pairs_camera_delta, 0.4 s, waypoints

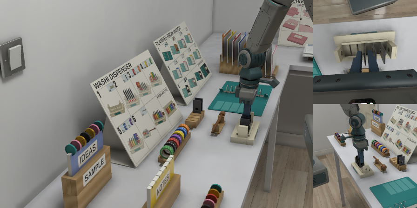R 324 48 1612, 0 92 39, -34 37 -86, 13. Camera 1515, -1 -92 -38

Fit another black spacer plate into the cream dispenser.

position x=+0 y=-3 z=-2 rotation rx=-0.5 ry=+0.6 rz=+0.0
